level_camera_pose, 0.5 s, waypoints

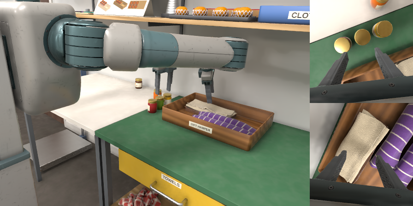R 299 400 1163, 25 93 29, -28 35 -89, 76. L 56 405 1247, -2 99 16, 79 -8 61, 69. Base. Camera 529, 1 36 93, 100 -3 0
R575600541525593529472535411076 L514601562498599516579492561069 B500500500

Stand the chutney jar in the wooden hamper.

R553599553527588539527531409076 L496600594501592539595487528072
